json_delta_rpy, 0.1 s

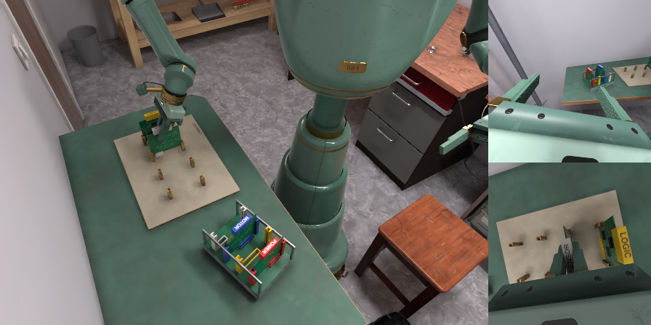R 146 -496 109, 25 -36 -90, -82 -57 0, 13. L 341 228 322, 61 -78 -15, -76 -53 -37, 110. Base. Camera 820 -164 810, -64 -8 -76, -12 99 0

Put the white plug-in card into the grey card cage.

{"right": {"position": {"x": 4.4, "y": 4.5, "z": 14.4}, "grip": 0.00}}
